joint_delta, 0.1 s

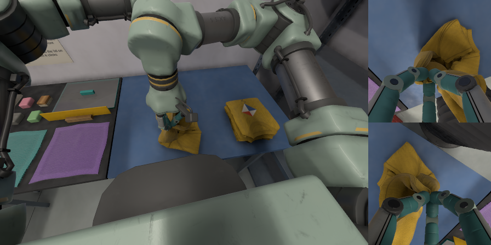R joints 102 16 -80 124 -112 117 162, 333 -21 220, 0 0 -100, 3 100 0, 0, tips 0 -8 147, 6 4 147, -3 7 145. L joints 111 5 -104 75 -99 102 -57, 527 -24 219, 0 0 -100, -3 -100 0, 2, tips 0 7 147, 9 -5 148, -9 -6 146. Torso joints 326. Base. Head -12 54. Camera 98 -15 550, 57 -12 -82, -20 -98 0

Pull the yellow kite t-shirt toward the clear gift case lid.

R499504501503500501503535t500528481i469481471m527480474 L500493501493501502496532t500474481i466519470m531519472 B500500503 E499500
